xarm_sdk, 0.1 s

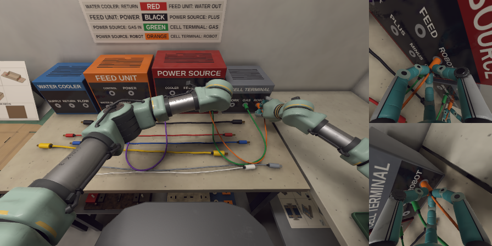R 664 -366 65, 81 0 -58, -58 -1 -81, 8, tips 0 -13 143, 7 9 145, -7 8 145. L 662 -98 135, 81 0 -58, 58 0 81, 7, tips 0 13 144, 7 -7 144, -8 -9 146. Base. Head 0 45. Camera 98 -2 529, 71 0 -70, 0 -100 0
right.set_servo_cartesian([663.9, -366.4, 65.1, -125.5, -0.4, -89.7])
right.set_gripper_position(45)
right.move_thumb(0.0, -13.4, 143.3)
right.move_index(7.0, 8.5, 144.9)
right.move_middle(-7.1, 8.3, 144.6)
left.set_servo_cartesian([661.7, -97.6, 134.9, 125.8, 0.0, 89.9])
left.set_gripper_position(42)
left.move_thumb(0.0, 12.7, 143.7)
left.move_index(7.0, -7.0, 144.2)
left.move_middle(-8.3, -8.7, 145.6)
base.move(0.0, 0.0, 0.0)
head.move(-0.1, 44.7)

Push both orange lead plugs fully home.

right.set_servo_cartesian([673.9, -366.5, 66.2, -125.2, -0.3, -89.7])
right.set_gripper_position(0)
right.move_thumb(0.0, -4.2, 139.2)
right.move_index(-10.1, -6.2, 132.8)
right.move_middle(9.9, -5.5, 132.5)
left.set_servo_cartesian([672.9, -95.6, 135.4, 125.4, -0.1, 90.2])
left.set_gripper_position(32)
left.move_thumb(0.0, 0.1, 137.2)
left.move_index(-13.0, 7.7, 129.2)
left.move_middle(14.8, 8.0, 128.6)
base.move(0.1, -0.1, 0.0)
